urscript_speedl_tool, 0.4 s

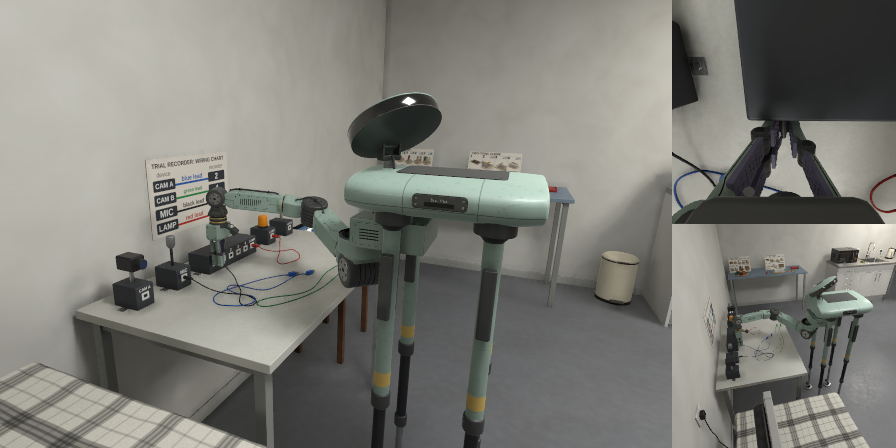R -433 545 1510, -1 100 0, 39 0 92, 13. Base. Camera 598, 0 25 97, 100 -2 0

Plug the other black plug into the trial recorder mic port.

speedl(in_tool([-0.002, 0.000, -0.002, 0.00, -0.01, 0.00]), a=5)
rq_move(187)
set_base([0.000, 0.000, 0.000])
